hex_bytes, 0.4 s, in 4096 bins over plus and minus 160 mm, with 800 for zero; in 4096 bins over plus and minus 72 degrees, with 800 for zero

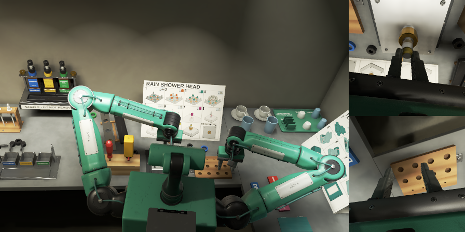R 350 1191 937, 0 100 1, -100 0 5, 50. L 82 1167 1030, 2 97 25, -100 0 8, 17. Base. Camera 1306, 6 69 72, 100 -9 0

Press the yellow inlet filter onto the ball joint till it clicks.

8008008008008008008B6822806898800800800FFF800800800
